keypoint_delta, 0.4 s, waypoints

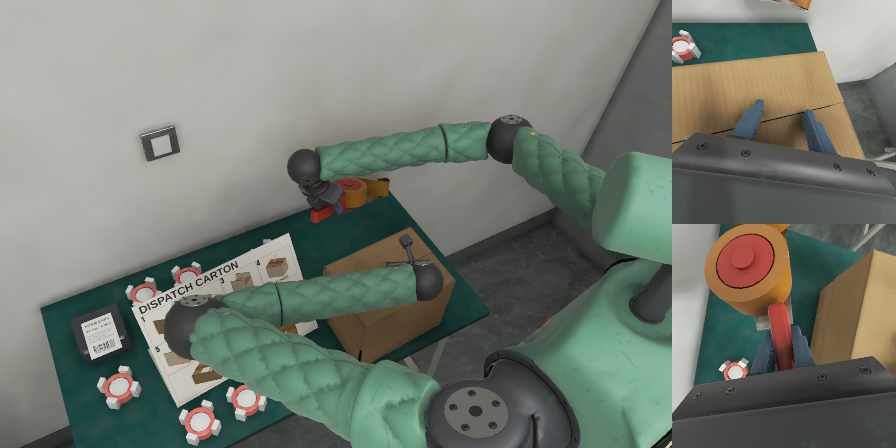R 51 1120 1029, 38 90 20, 79 -20 -58, 22. L 226 1146 862, -9 68 72, 99 0 12, 55. Base. Camera 1375, 4 75 65, 100 -5 0

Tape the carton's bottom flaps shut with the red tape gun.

R524413447503507428473511464 L499504500501502499501502499 B500500500
